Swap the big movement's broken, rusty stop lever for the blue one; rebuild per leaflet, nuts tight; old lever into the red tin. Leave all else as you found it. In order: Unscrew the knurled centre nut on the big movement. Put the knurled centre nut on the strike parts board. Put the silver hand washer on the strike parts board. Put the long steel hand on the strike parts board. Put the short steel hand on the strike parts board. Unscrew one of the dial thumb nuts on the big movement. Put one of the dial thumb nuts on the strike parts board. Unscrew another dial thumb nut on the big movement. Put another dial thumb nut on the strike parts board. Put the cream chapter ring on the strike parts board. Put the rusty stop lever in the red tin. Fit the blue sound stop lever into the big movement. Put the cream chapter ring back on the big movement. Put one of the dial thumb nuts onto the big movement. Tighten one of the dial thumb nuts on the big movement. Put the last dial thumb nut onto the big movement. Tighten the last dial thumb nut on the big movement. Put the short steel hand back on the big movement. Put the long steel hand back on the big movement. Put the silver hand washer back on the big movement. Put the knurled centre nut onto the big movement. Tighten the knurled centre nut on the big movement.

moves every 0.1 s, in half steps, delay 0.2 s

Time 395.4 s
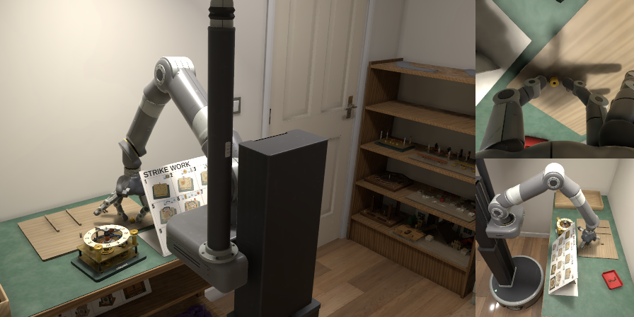C520 R407696628494600500401494511029t500472676i530625657m500525679r470625657e457552581

R500498500t500506500m500494500
Rt500505500m500495500
Rt500504500m500495500
Rt500505500m500494500
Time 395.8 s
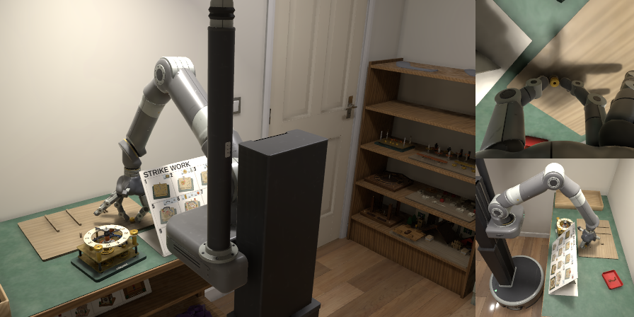C520 R407695628494600501401494511019t500477676i530625657m500520678r470625657e457552581

Rt500501500m500497499r500500501
Rt500504498i500497502m500493497r500496503
Rt500507497i500493506m500489495r500493506
Ri500493506m500489495r500493506
Rt500508497i500492506m500488495r500492506
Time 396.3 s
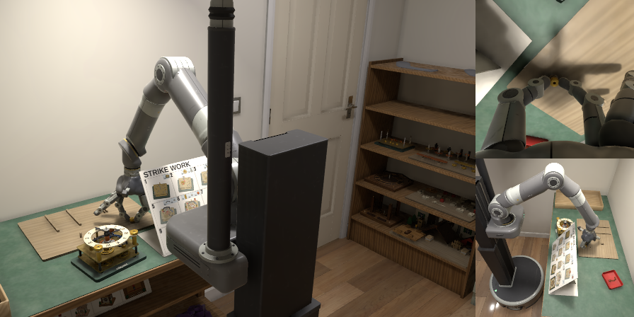C520 R407695628494600501401494511014t500479676i530624658m500517678r470624657e457552581

Ri500492506r500492506
Ri500492506m500489496r500492505
Ri500492505r500492505
Ri500492505r500492505
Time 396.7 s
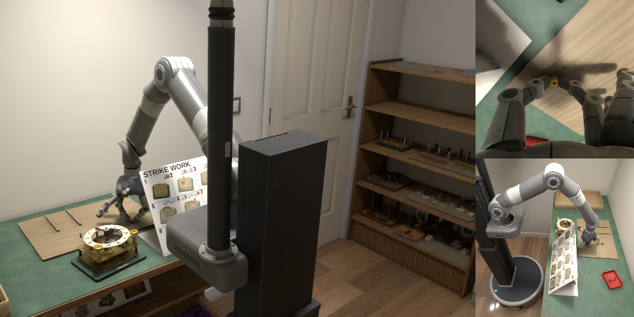C520 R407695628494600501401494511012t500480676i530614665m500516678r470614665e457552581

R500498500i500492505r500492505
R500490500i500492505r500492505
R500480500r500491504
R500464500
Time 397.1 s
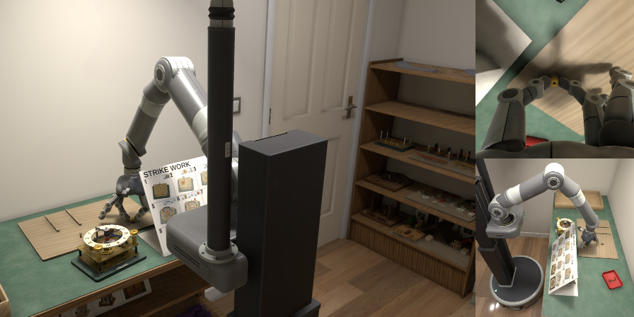C520 R407695628494600500401494511012t500480676i530605671m500516678r470605671e457552581

R500450500i500499500r500495502
R499436498500498500500
R497426495500494500500
R493414488500488500500i500497501
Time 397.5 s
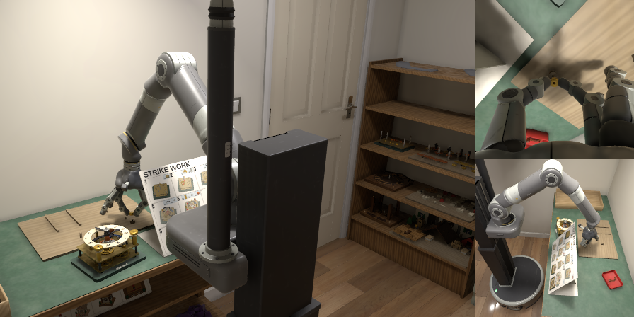C520 R406688628493600501401493511012t500480676i530599675m500516678r470596675e459547579

R485410478498478500500
R473428459499456498500
R461454440500432498500i500498501
R466480426500418498500
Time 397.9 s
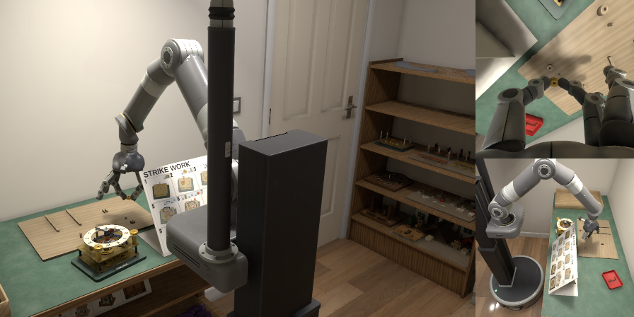C520 R405669625493600500400493501012t500480676i530597675m500516678r470595676e464537572

R477494421498412500500
R490500418498410500500
R497500417500410500500
R503500417500410500500
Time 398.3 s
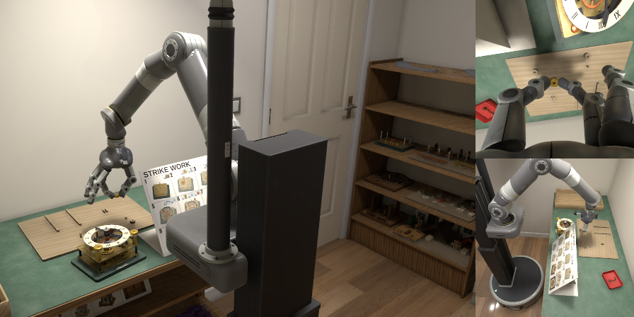C520 R398663609495600497417494444012t500480676i530595676m500516678r470595676e466533569

R507500415499410498500
R509500418499410498500
R509500418498410500500
R509500418498412500500
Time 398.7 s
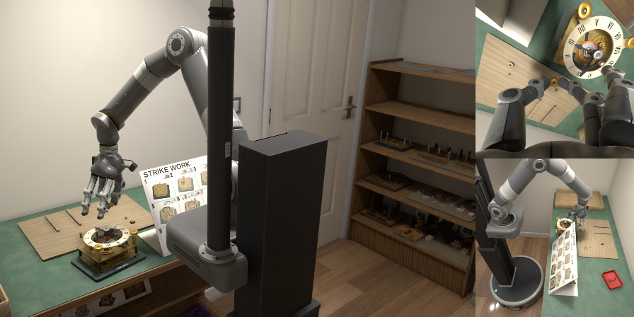C520 R398663591498600494473494404012t500480676i530595676m500516678r470595676e469530566

R510502422500418500500
R509510436500432500500
R505514452498448500500
R502510476498472500500
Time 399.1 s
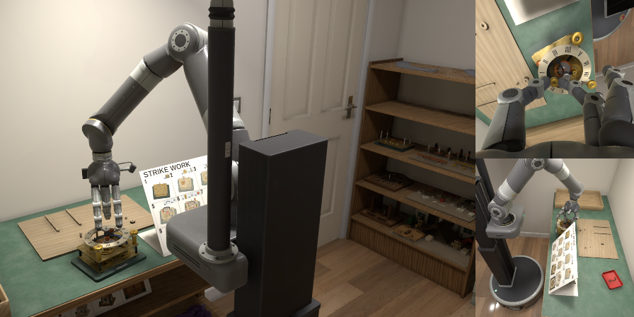C520 R400663573502600495539494408012t500480676i530595676m500516678r470595676e471528564

R500504492
hold
hold
R501510502
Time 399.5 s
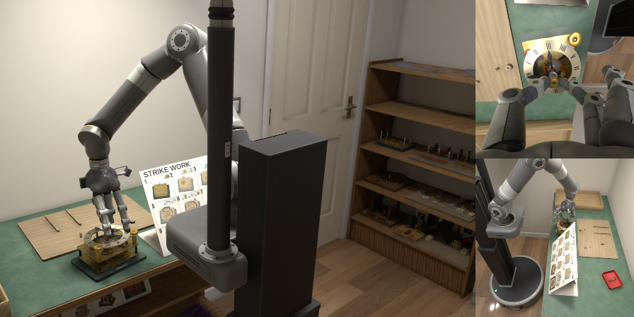C520 R401666566504600495561494421012t500480676i530595676m500516678r470595676e470528564

R501518504
R501518502
R500514500
hold
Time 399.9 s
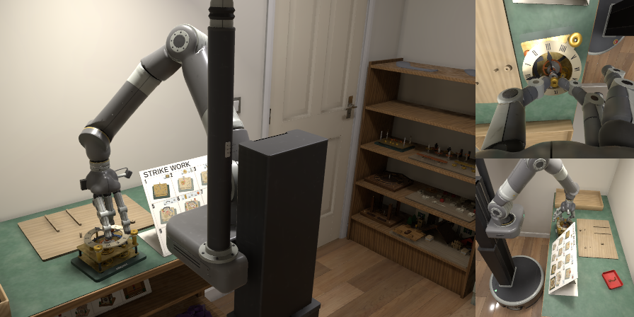C520 R401668567504600495560493420012t500480676i530595676m500516678r470595676e469529565

R500502500
hold
hold
hold
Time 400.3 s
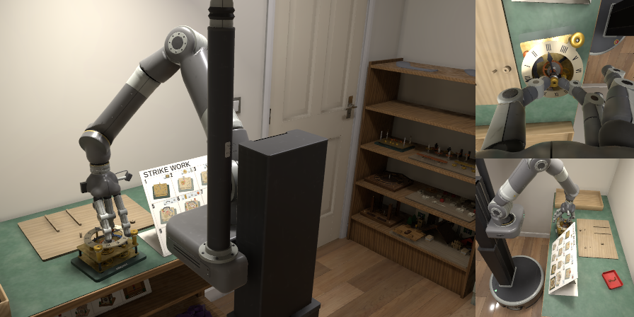C520 R401670566504600495560493421012t500480676i530595676m500516678r470595676e468530566

R500502500
R500504500
R500504500
hold
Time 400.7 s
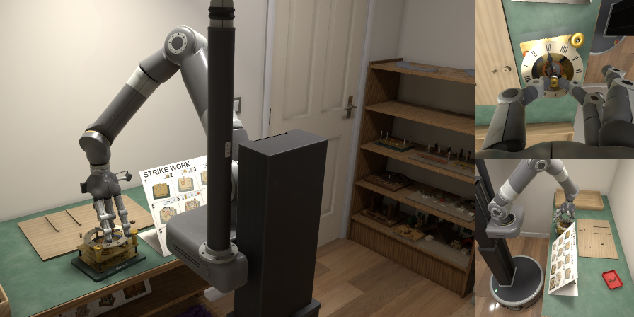C520 R401670566504600495560493421012t500480676i530595676m500516678r470595676e468530566

hold
R502500500502544500500
R502500500504588501500
R500500498504600501500e489480458
R500500498504602501500
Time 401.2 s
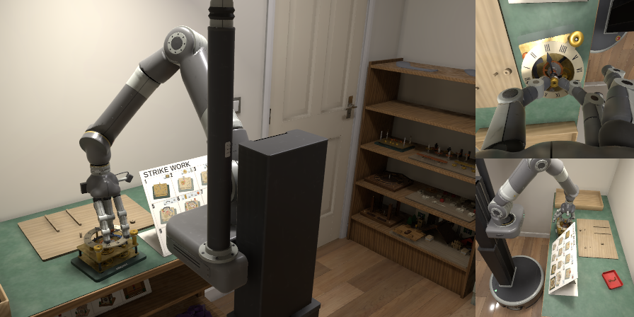C520 R401670567503600495549494413012t500480675i530595676m500516678r470595676e467530565

R500500500504602499500
R500500500504602499500
R498500500504602499500
R498500500504602499500
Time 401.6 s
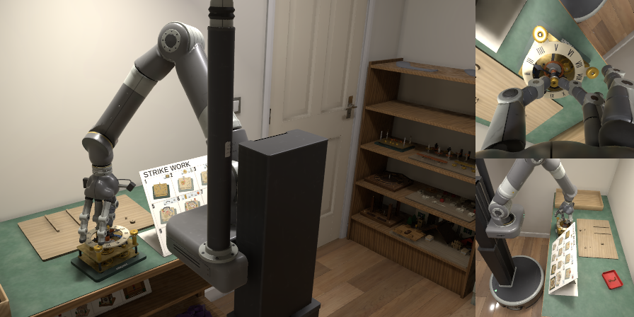C520 R401670566500600497473497404012t500480675i530595676m500516678r470595676e465526556

R498500501502600499500
R500500502500600498500
R500500502500602500500
R500500502500602500500
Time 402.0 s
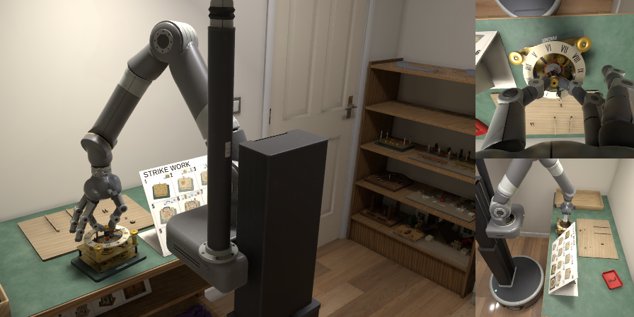C520 R401670566500600500412500452012t500480676i530595676m500516678r470595676e461525548

R500500502500602500500
R500502502500602500500
R500500502500600500500
R501500502500602500500
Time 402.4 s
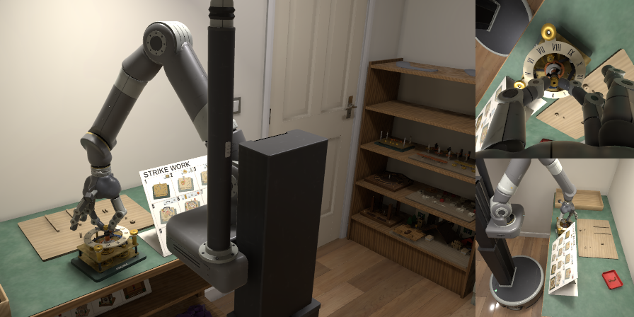C520 R401670567500600500404500529012t500480676i530595676m500516678r470595676e458524542

R501500502500602500500
R501500502500602500500
R501502502500600500500
R501502502500600500500
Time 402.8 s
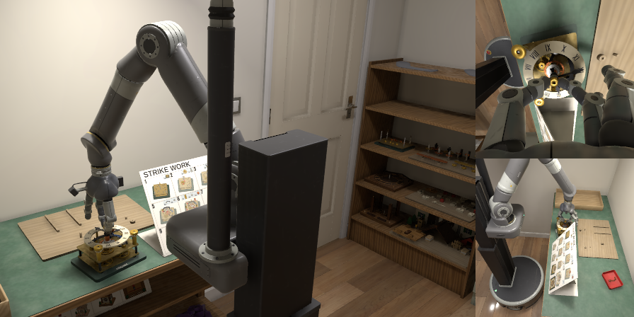C520 R401670567500600500453500588012t500480676i530595676m500515678r470595676e455525536

R502500500500602500500
R502500500502602500500
R502500500502602500500
R502500500500602500500
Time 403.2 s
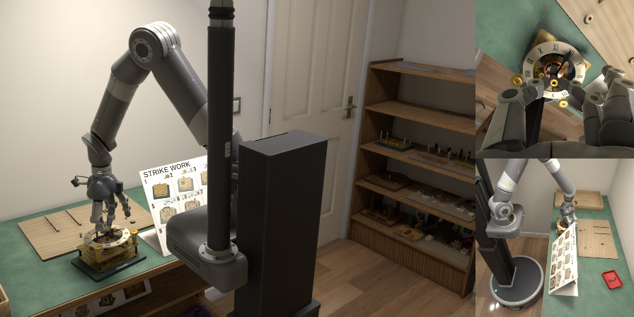C520 R401670567500600500530500595012t500479676i530595676m500515678r470595676e452525529

R502502500500602500500
R500500500500594500500
R500500500500556500500
R500502500500518500500
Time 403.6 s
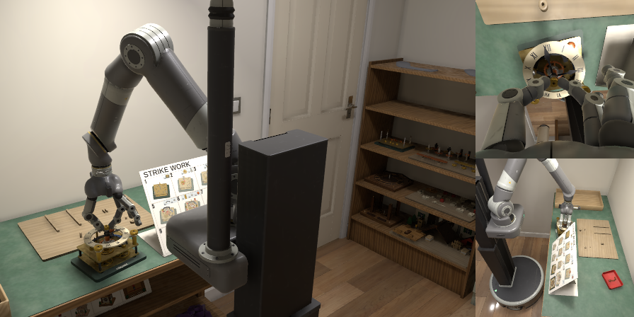C520 R401671567500600500589500546012t500479676i530595676m500515678r470595676e448527522

hold
hold
R502498500500498500500t500507498m500493498
R502496500500492500500t500502499m500497499
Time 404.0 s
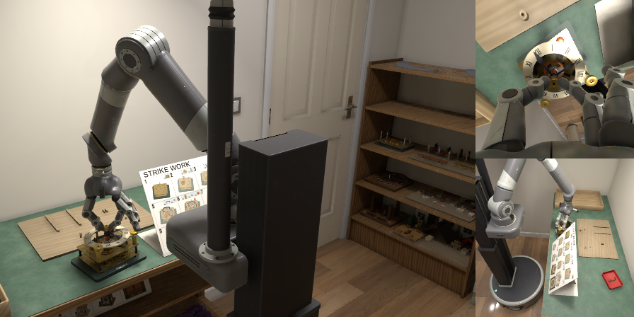C520 R401671567500600500598500521012t500480676i530595676m500515678r470595676e447528519

R502496500500478500500t500499500m500501500
R502496500500458500500t500498500m500502500
R500498500500428500500t500497500m500503500
R500498500500404500500t500496500m500504500
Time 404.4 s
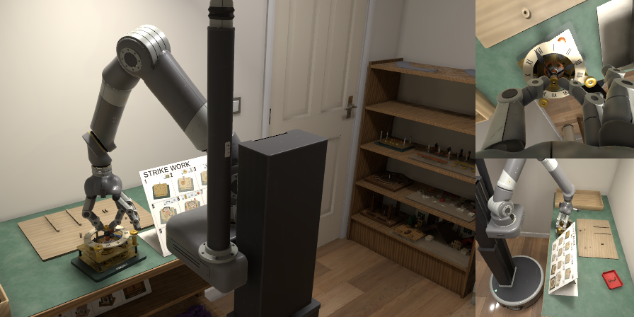C520 R401670567500600500596500529015t500478676i530595676m500516678r470595676e448527520

R500498502500396500500t500496500i500515492m500505500r500514493
R500500502500394500500t500499500i500517491m500504500r500517491
R498500500500394500500i500520487m500503500r500520488
R498500500500394500500i500515489r500517488
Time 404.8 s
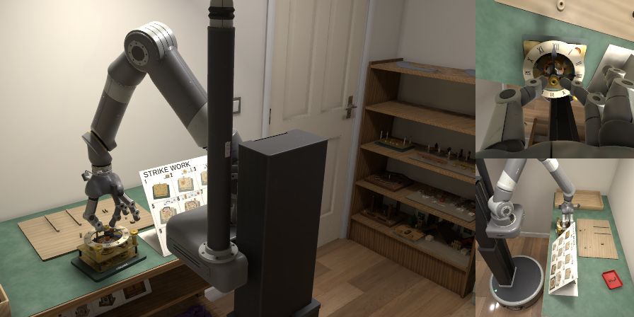C520 R402670567500600500557500582023t500474676i530598675m500520678r470598675e451525526

R500500500498394500500i500512490r500513490
R500500500498394500500i500508494
R500500500500394500500r500504497
R500500500500394500500i500502498
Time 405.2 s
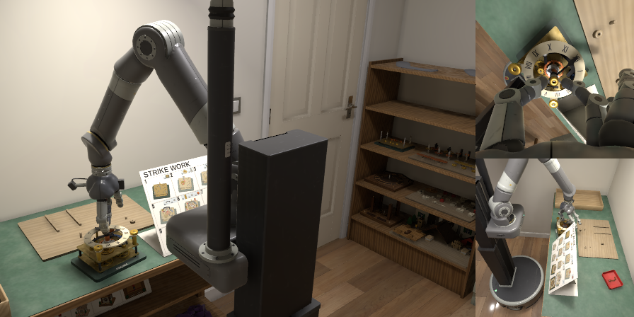C520 R401670567500600500478500598025t500474676i530620661m500523678r470621660e454524533

R500498500500396500500
R500500500500396500500i500501499
R500500498500394500500i500503497
R500500498500394500500i500503497e510502521
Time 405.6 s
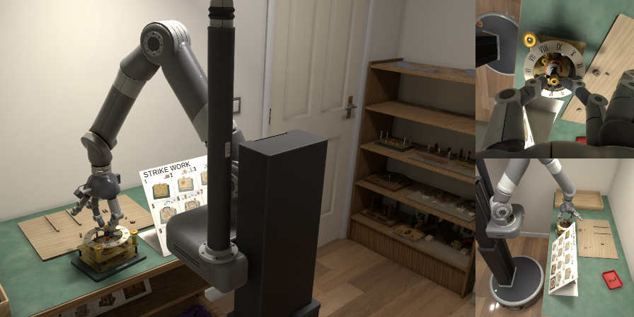C520 R401670567500600500413500550025t500474676i530622660m500523678r470625657e458524540

R500500500500394498500i500504496
R500500498500394498500i500503497
R500500498500394500500
R502500499500396500500
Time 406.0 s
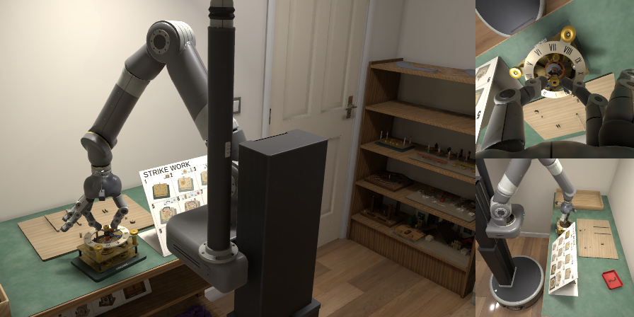C520 R401670566500600500408500460025t500474676i530621661m500523678r470625657e461524547

R502500500500396500500i500503497
R500500500500394500500
R500502500500394500500
R502502500500394500500i500503497
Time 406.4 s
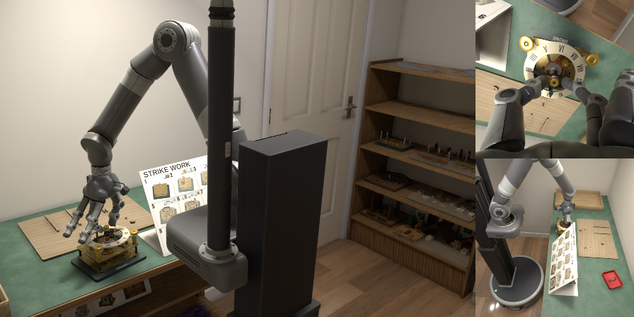C520 R401670566500600500467500406025t500474676i530620662m500523678r470625657e464525554

R502502500500394500500
R502502500500402500500i500503497
R500500500500440500500i500503497
R500500500
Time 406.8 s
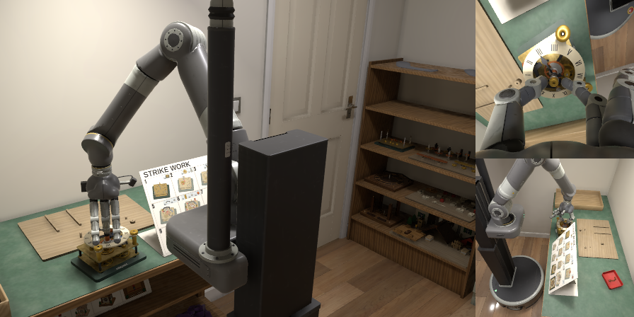C520 R401670566500600500538500407025t500474676i530618663m500523678r470625657e467527559

hold
hold
Rt500506500i500509492m500495500
R500500500500500500500
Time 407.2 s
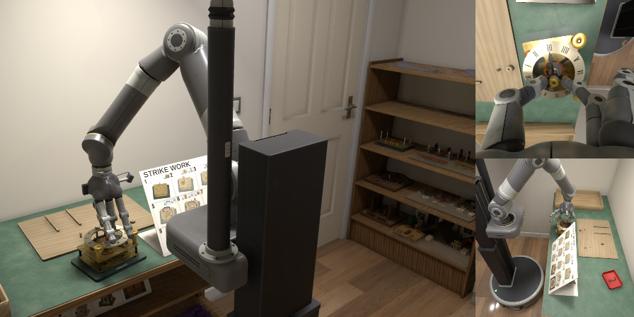C520 R401670566500600500561500421025t500474676i530616665m500523678r470625657e468528561

Rt500506500m500495500
Rt500501500m500495500
Rm500495500
Rm500498500
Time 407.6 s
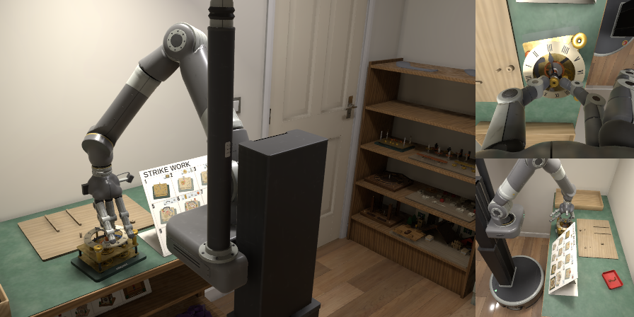C520 R401670566500600500561500421017t500479676i530620661m500519678r470625657e468528561

Rt500505498i500504496m500496498
Rt500509497i500501499m500493497r500496503
Rt500511496i500496503m500489495r500492507
Ri500494505
R500500498500524500500i500494504r500492506
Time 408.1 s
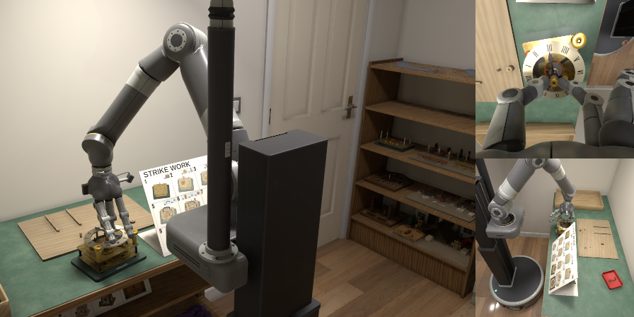C520 R401670566500600500561500421014t500479676i530619662m500516678r470623658e468528561

R500498498500566500500t500509497i500496503r500492506
R500498498500594500500i500497502r500492505
R500500498500600500500i500495503r500492505
R500498500500602500500i500497502m500490496r500492505
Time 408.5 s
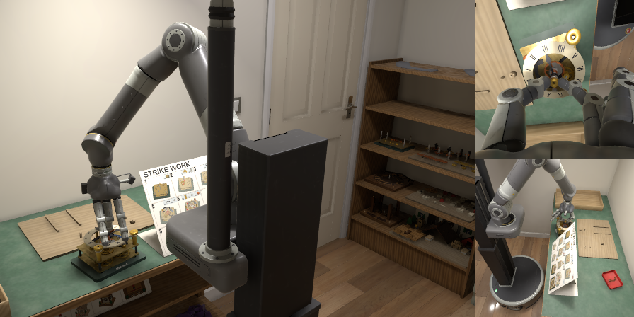C520 R401670566500600500540500408013t500480676i530611668m500516678r470613666e467527559

R498498500500602500500i500497502r500492505
R498500500500602500500i500497502
R500498500500602500500i500498501
R500498502500602500500
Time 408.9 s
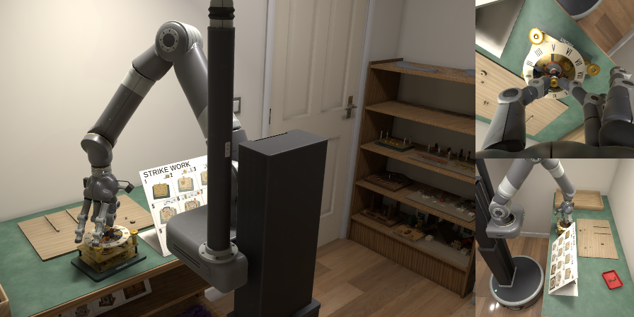C520 R401670566500600500464500407013t500480676i530607671m500516678r470604672e464526553

R500500502500602500500
R500498502500602500500i500498501m500489496
R500498502500602500500
R500500502500602500500
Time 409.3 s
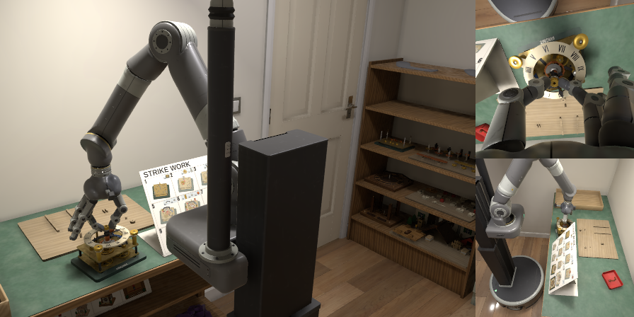C520 R401670566500600500408500461013t500480676i530605672m500516678r470601674e461525547

R500500502500602500500i500497501
R501498502500602500500
R501498502500600500500i500497501
R501500502502600500500i500496502e484500463
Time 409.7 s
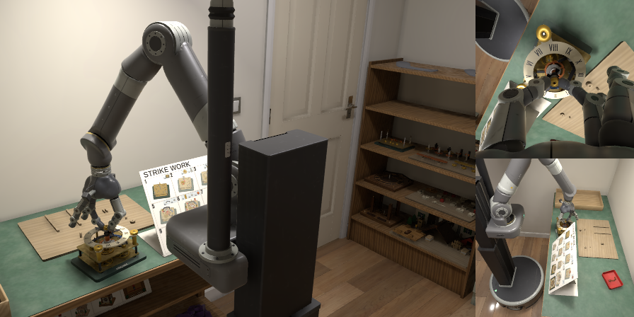C520 R401670567500600500408500538013t500480676i530602673m500516678r470600674e458525541

R501500502502602500500i500495502
R501500502500602500500
R503500503500602500500
R504498501500602500500
